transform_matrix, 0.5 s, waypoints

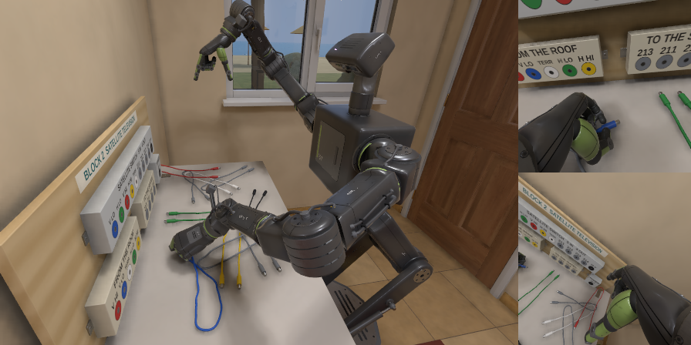R 432 -273 456, 0 0 -100, 100 0 0, 72, tips 15 -12 123, 15 105 124, 6 44 75, -10 40 66, -21 39 60. L 552 59 6, 14 -47 -87, -96 -29 0, 2, tips 18 -33 108, 19 -56 107, 7 -44 65, -10 -41 57, -21 -40 53. Base. Camera 478 693 574, -20 -87 -45, -98 21 3
right matrix: 0.001 1.000 -0.002 0.432 1.000 -0.001 0.002 -0.273 0.002 -0.002 -1.000 0.456; gripper: 0.072; thumb: 0.015 -0.012 0.123; index: 0.015 0.105 0.124; middle: 0.006 0.044 0.075; ring: -0.010 0.040 0.066; little: -0.021 0.039 0.060
left matrix: 0.251 -0.958 0.136 0.552 -0.834 -0.286 -0.472 0.059 0.491 0.005 -0.871 0.006; gripper: 0.002; thumb: 0.018 -0.033 0.108; index: 0.019 -0.056 0.107; middle: 0.007 -0.044 0.065; ring: -0.010 -0.041 0.057; little: -0.021 -0.040 0.053
base: 0.000 0.000 0.000

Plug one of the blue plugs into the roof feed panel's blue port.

right matrix: 0.001 1.000 -0.001 0.431 1.000 -0.001 0.002 -0.273 0.002 -0.001 -1.000 0.456; index: 0.015 0.106 0.124; little: -0.020 0.039 0.060
left matrix: 0.562 -0.806 0.183 0.554 -0.664 -0.572 -0.481 0.084 0.493 0.149 -0.857 0.079; gripper: 0.000; thumb: 0.019 -0.047 0.100; index: 0.021 -0.045 0.103; middle: 0.007 -0.045 0.062; ring: -0.011 -0.043 0.056; little: -0.021 -0.041 0.051
